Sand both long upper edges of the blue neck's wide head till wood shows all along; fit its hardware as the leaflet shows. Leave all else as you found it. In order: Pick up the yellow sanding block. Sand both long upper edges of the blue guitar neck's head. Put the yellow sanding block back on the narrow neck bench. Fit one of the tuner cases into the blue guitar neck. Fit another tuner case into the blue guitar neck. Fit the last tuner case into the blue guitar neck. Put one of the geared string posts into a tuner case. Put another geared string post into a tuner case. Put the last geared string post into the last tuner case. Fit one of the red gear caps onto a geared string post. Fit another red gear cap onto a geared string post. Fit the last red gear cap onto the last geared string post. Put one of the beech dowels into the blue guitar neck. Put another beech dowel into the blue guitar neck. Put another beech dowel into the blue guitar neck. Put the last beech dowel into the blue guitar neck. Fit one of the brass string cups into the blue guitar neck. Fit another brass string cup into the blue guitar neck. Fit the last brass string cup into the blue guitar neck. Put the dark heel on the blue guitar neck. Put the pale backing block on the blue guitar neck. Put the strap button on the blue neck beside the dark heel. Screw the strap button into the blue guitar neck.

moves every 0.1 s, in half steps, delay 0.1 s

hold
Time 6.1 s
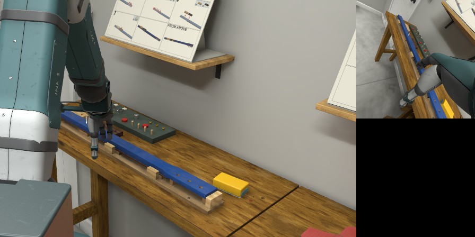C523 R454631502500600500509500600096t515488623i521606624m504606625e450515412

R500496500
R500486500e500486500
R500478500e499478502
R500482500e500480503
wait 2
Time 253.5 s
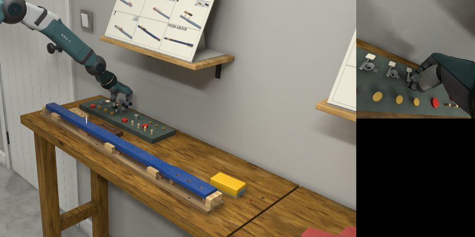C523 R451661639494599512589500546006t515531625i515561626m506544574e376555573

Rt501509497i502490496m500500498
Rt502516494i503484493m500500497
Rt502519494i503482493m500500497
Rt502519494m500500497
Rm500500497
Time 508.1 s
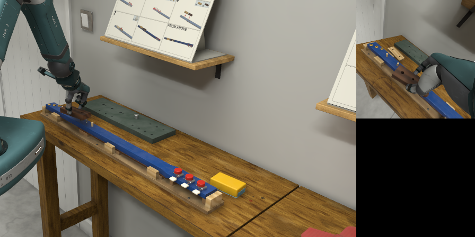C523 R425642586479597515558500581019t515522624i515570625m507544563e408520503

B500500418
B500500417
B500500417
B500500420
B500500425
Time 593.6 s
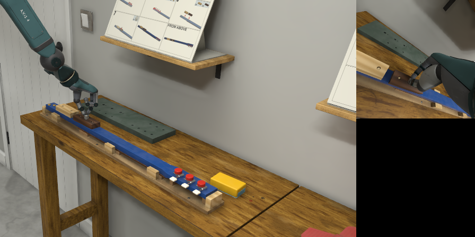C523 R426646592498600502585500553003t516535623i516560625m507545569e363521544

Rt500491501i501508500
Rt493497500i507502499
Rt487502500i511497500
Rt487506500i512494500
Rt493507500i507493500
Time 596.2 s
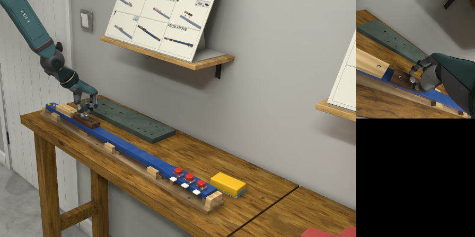C523 R426647592498600502585501553002t502535624i529559625m507545569e363522544

Rt509512499i494488497
Rt510507499i495493498
hold
Rt510507499i497495498
Rt510507498i496495498
Rt511508497i496495497
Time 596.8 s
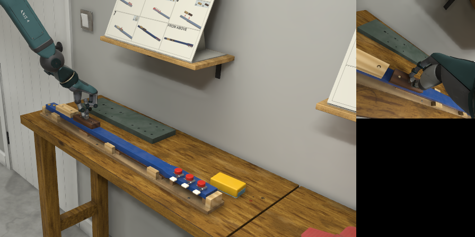C523 R426646592498600502585501553000t506537624i523555625m507545569e363521544

Rt511508497i495495497
Rt511508497
Ri497494498
Rt508506498
Rt505504499i499495499
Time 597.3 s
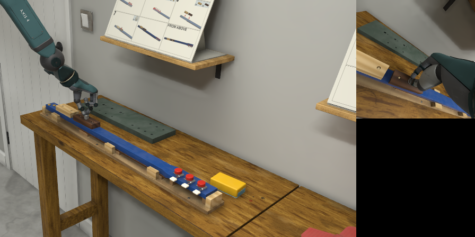C523 R426646593498600502585500553000t512539623i517555624m507545569e363521544

Rt505498500i499502500
Rt505491501i498509501
Rt505489501i498511501
hold
Rt500495501
Ri500501500
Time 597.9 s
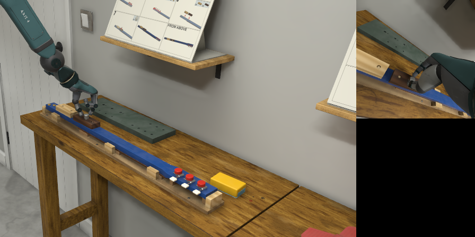C523 R426647592498600502585501553011t517529624i515565625m507545569e363522544

Rt498499500
Rt499500500m500500501
Rm499500502
Rt499500501
Rt499503500i500496500m499498504
Rt499504500
Rt500505500i500495500
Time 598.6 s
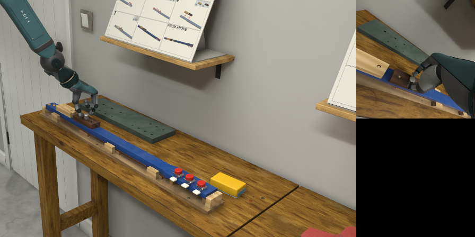C523 R426647592498600502585501553009t515529624i515564625m506544573e363522544

Ri500495500m500500501
Rt500504500i500499500
Rt500501499i500497499
Rt501505498i501493498m500500498
Rt501508497i502489497m500500497
Rt501509498m500500497
Rt501509498i502490497m500500497
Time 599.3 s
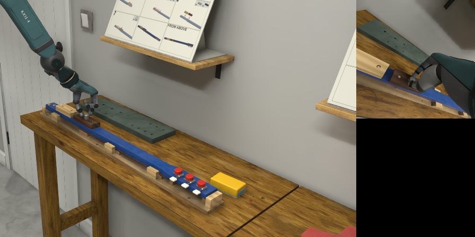C523 R426647592498600502585501553003t515533624i516561625m506544572e363522544

Rm500500497
Rm500500497
Rm500500497
hold
Rm500500497
hold
Rm500500497
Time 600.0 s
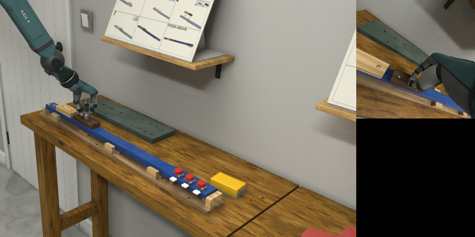C523 R426647592498600502585501553003t515534624i516561626m506544566e363522544

hold
hold
Rm500501498
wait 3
Rt501505498i501495498m500500501
Rt500496500i500504500m500500503
Rt498495500i501505500
Rt494497500i505503500m500499503
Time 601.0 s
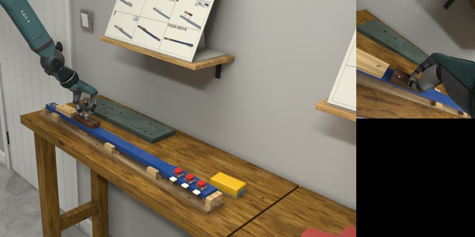C523 R426647592498600502585501553009t514530624i517564625m506545565e363522544

Rt490501500i510498500
Rt488505500i511494500m500500502
Rt492507500i508493500m500500502
Rt499509500i501492499
Rt507511499i496490498
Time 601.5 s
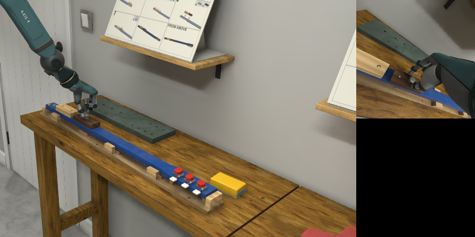C523 R426647592498600502585501553000t503537624i528556625m506544568e363522544

Rt510512498i494489497m500500501
Rt511507499i496493498
Ri496494498
Rt510507498i496494497
Rt510508498i495494497
Rt511509497m500500501
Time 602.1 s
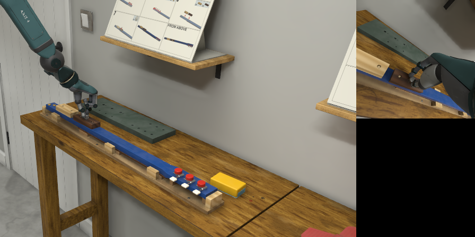C523 R426647592498600502585501553000t506537624i523555625m506544569e363522544

Rt512509497i496494497
Ri496494497
Rt510509496i496494497
hold
Rt503493501i497506501
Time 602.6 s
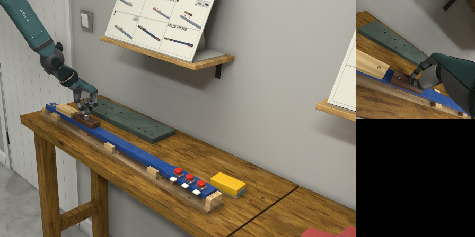C523 R426646593498600502585500553000t513539623i517555624m506544570e363521544

Rt503491501i498509501
Rt503490502i499510502
R501506496t497493501i502508501
R500502498t491499501i508502501
Rt487504500i512496500
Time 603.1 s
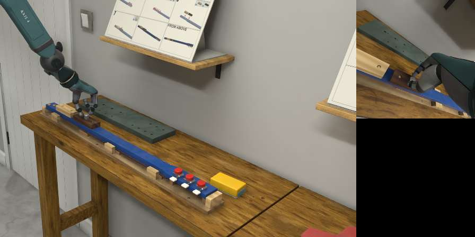C523 R426647592498600502585501553009t512530624i519565626m506544570e363522544

Rt488506500i511494500
Rt496508499i505493499
Rt504510499i498491498
Rt509512498i494488497
Rt511508500i495491498
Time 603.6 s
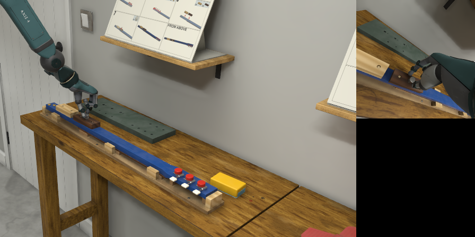C523 R426647592498600502585501553000t504538624i527555625m506544570e363522544

Rt510507499i496494498
hold
Rt510507498i496495498
Rt510508497i496495497
Rt510508497i496495498
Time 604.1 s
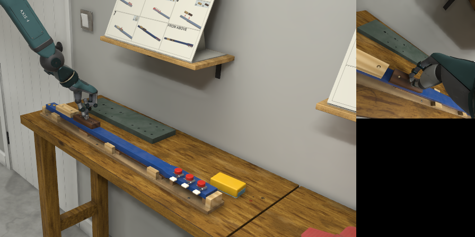C523 R426646592498600502585500553000t508539624i523554625m506544570e363521544

Rt509506497i496495497
Rt508505498
Ri497494498
Rt505493501i496506501
Rt505491501i497508501
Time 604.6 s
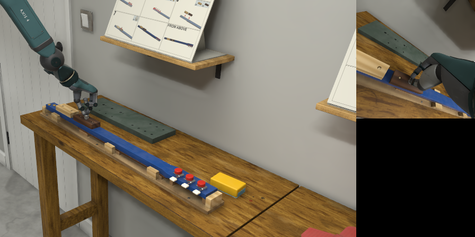C523 R426646593498600502585500553000t513540623i517556625m506544570e363521544

Rt504489501i498510501
Rt500492501i501509501
R501504496t493497501i506505501
Rt488503500i511498500
Rt487506500i512494500
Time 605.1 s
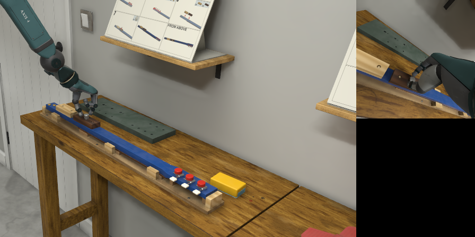C523 R426647592498600502585501553009t510530624i522564626m506544570e363521544

Rt493507500i507493500
Rt500509500i500492499
Rt507511499i495489498
Rt510511498i494489496
Rt510507499i496494498
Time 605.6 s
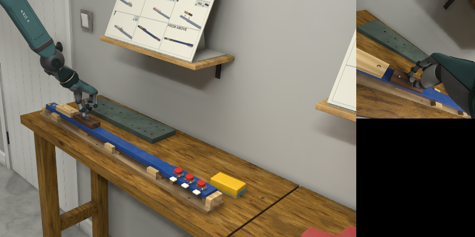C523 R426646592498600502585501553000t505539624i526554625m506544570e363521544

Ri496495498
Rt510506498
Ri497496498
Rt510506497i496495497
Ri496495497
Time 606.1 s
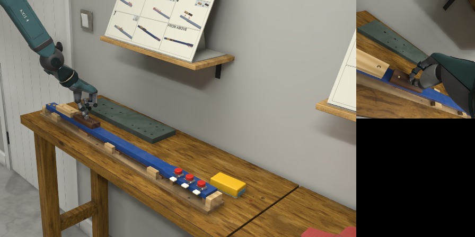C523 R426646592498600502585500553000t511542623i523554625m506544570e363521544

Rt508504498i496495498
Ri497494498
hold
R501506496t505492502i497506501
Rt504489502i498510501
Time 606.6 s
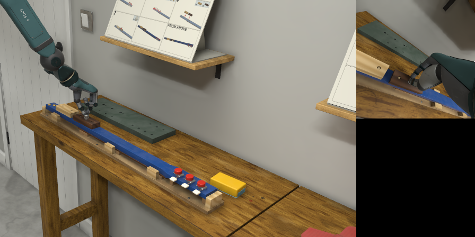C523 R426646593498600502585500553000t513540623i517555625m506544570e363521544

Rt502489501
R500504498t496493501i504507501
R500500498t490500500i509500500
Rt487505500i512495500
Rt490507500i509494500
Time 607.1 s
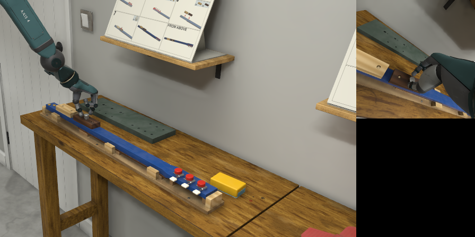C523 R426646592498600502585501553007t507531624i525563626m506544570e363521544

Rt497508499i503493499
Rt505510499i497490498
Rt509512498i494488497
Rt510507499i495492498
Ri497496498
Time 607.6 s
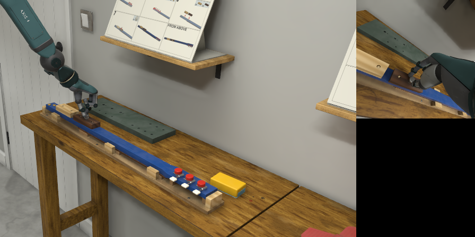C523 R426646592498600502585501553000t506540624i525552624m506544570e363521544

Rt507504499i497497498
Rt507502499i497497498
Ri496497498
Rt509503498i496496498
Ri496496498
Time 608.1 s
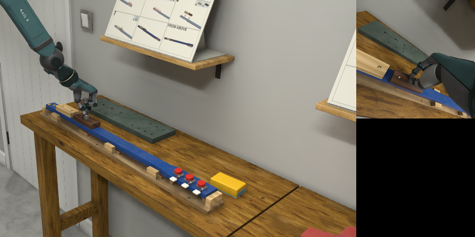C523 R425646593498600502585501553000t510542622i521553624m506544570e362521544

Rt509504498i496495498
hold
Rt505493502i497507502
Rt501490502i497511502
R507502487t500489501i497513502
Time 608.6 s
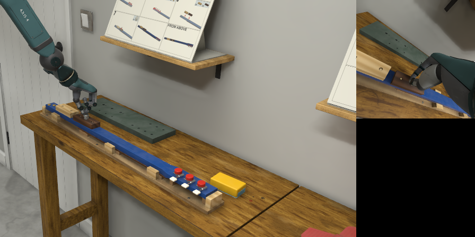C523 R425646593498600502585501553000t517536624i517557625m506544570e363521544

Rt497493500i501508500
R500500500t492498500i508502500
Rt488503500i512497500
Rt488506500i512494500
Rt494508500i506493500
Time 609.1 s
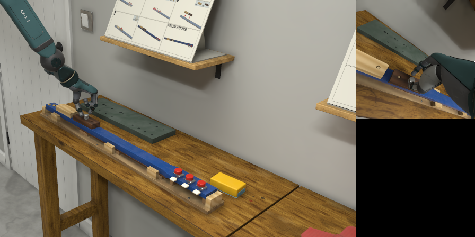C523 R426646592498600502585501553007t507531624i525563626m506544570e363521544

Rt502509500i499491499
Rt508511499i494489497
Rt509511498i493489496
Rt510507499i496495498
hold
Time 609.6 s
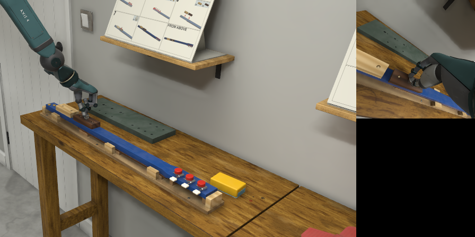C523 R426646592498600502585501553000t507542624i524552624m506544570e363521544

Rt507502499i498498499
Rt508502498i497497498
Rt508503498i496497498
Rt509503498i496497498
Rt508504498i496496498
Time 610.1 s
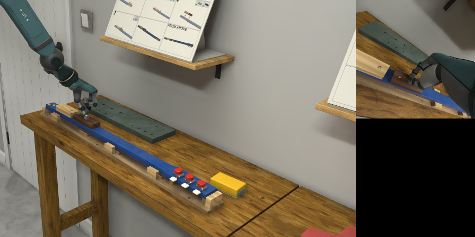C523 R425646593498600502585501553000t511541623i520553624m506544570e362521544

Rt508505498
hold
R506502489t501491501i497510502
Rt500489501i497513502
Rt499489501i499513502
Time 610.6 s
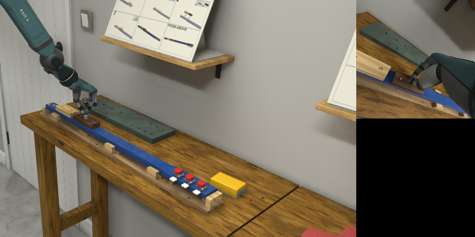C523 R425646593498600502584501553000t517538623i517555624m506544570e363521544

Rt494495501i505506501
R500500500t489501500i510499500
Rt487505500i512495500
R500500500t491507500i508493500
Rt499508500i502492499
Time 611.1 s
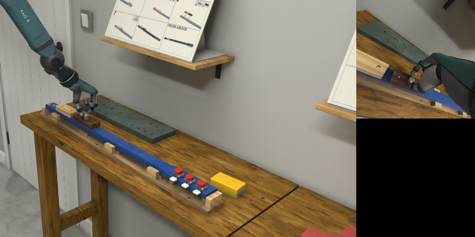C523 R426646592498600502585501553005t504533624i527562626m506544570e363521544

Rt506511499i496489498
Rt509512499i493488497
Rt510507499i495493498
R500500500i497497499
Rt509504498
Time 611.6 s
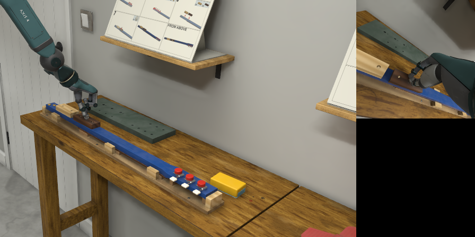C523 R426646592498600502585501553000t508542624i524551624m506544570e363521544

Ri497498498
Rt507503498
Rt507503498i496497497
Rt508503498i496496498
Rt508504498i496496498
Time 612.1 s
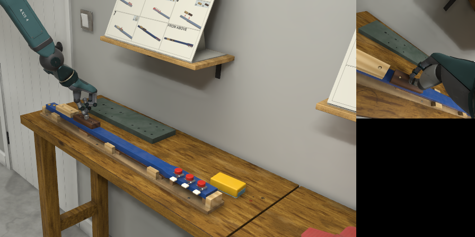C523 R425646593498600502585501553000t511542622i521553624m506544570e362521544

hold
Rt502503499i498498499
R509500487t500496501i498505501
Rt500489502i497512502
Rt501489502i498513503
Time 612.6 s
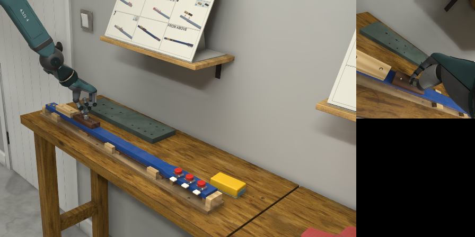C523 R425646593498600502584501553000t516539623i517554624m506544570e363521544

R504500493t500491501i499509501
R498500500t499496500
R498500502
R500500500t499500500
Rm500500501
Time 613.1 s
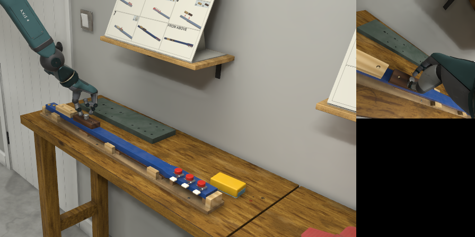C523 R426646592498600502585501553010t516529624i516565625m506544570e363521544

Rt499499500i499500500m500500502
Rm500500502
Rt500497500i500501500m500500502
Ri500501500m500500502
R500502500m500500502
Rm500500502
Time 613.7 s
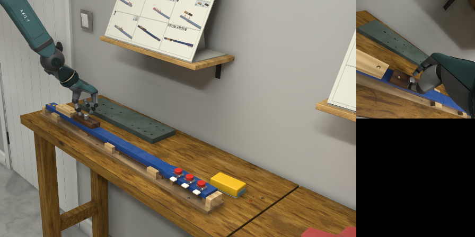C523 R426646592498600502585501553013t515526624i515567625m506544573e363521544

hold
hold
R500502500
hold
hold
R498502498
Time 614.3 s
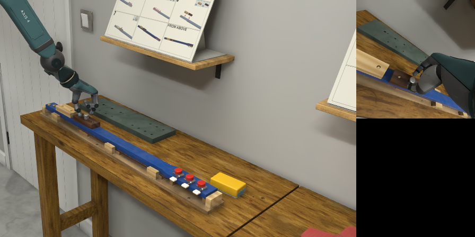C523 R426647592498600502585501553013t515526624i515567625m506544574e363522544

hold
R500502500
hold
R500502500
hold
